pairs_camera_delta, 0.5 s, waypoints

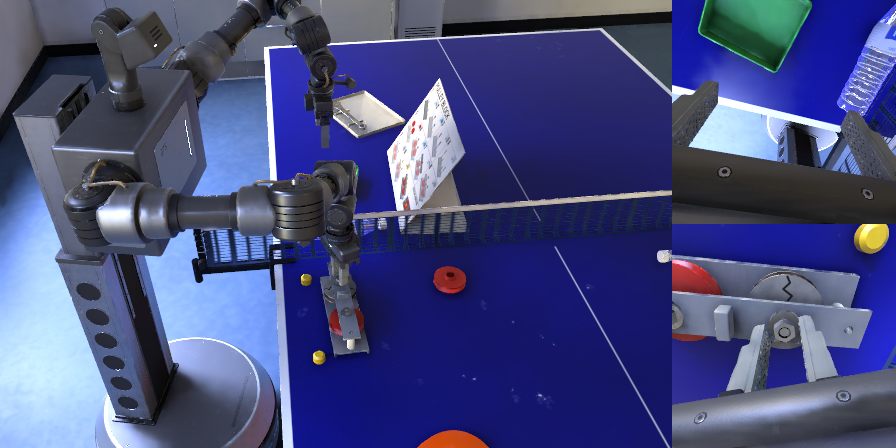R 10 125 1559, 1 78 63, -46 -55 70, 27. L -38 -254 1785, 1 78 63, 15 62 -77, 110. Camera 1160, -1 -78 -63

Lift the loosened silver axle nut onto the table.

R: position x=+0 y=+0 z=+1 rotation rx=-0.1 ry=-8.5 rz=-6.9 grip=-18 | L: position x=+0 y=+0 z=+0
